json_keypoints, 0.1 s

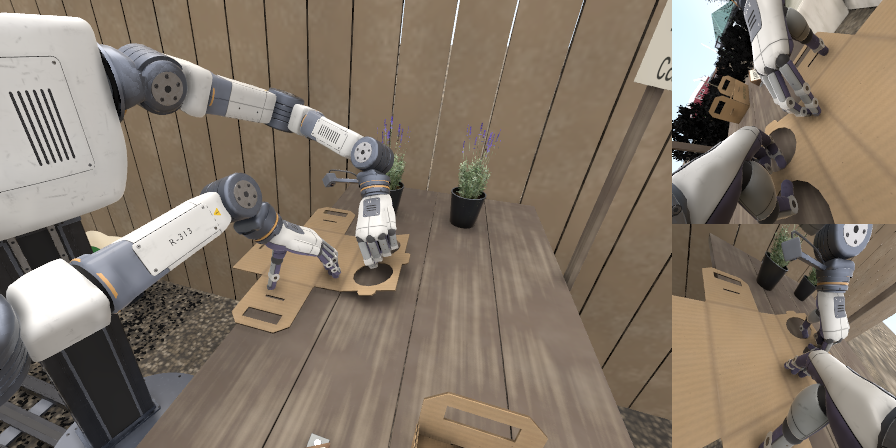R 359 287 835, 3 4 -100, 48 88 5, 96, tips 14 -14 122, 21 106 124, 4 105 125, -13 107 122, -28 104 102. L 459 410 837, 29 11 -95, -34 94 0, 10, tips 16 -25 108, 18 -56 109, 6 -45 63, -10 -43 56, -22 -42 51. Base. Camera 715 -102 1241, -51 71 -48, 81 59 2
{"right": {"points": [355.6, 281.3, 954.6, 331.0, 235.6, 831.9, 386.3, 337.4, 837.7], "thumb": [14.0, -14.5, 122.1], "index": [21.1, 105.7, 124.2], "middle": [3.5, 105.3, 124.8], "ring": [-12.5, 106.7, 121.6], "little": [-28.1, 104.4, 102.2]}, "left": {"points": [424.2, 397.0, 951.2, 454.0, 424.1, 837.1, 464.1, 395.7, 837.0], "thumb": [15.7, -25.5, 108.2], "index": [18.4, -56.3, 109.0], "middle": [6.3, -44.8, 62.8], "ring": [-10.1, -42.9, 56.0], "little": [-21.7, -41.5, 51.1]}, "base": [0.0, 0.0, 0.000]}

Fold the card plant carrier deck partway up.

{"right": {"points": [357.3, 280.7, 940.6, 332.9, 236.4, 818.6, 385.6, 333.0, 822.7], "thumb": [17.0, -8.6, 124.0], "index": [21.1, 105.6, 124.3], "middle": [5.4, 108.4, 125.8], "ring": [-12.6, 106.7, 121.6], "little": [-28.1, 104.3, 102.2]}, "left": {"points": [410.7, 391.0, 955.3, 453.0, 416.6, 845.5, 459.6, 397.8, 845.5], "thumb": [16.7, -32.0, 103.8], "index": [20.4, -45.1, 101.6], "middle": [6.3, -44.6, 63.1], "ring": [-10.2, -43.2, 55.8], "little": [-21.3, -41.3, 51.3]}, "base": [-0.2, 0.0, 0.000]}
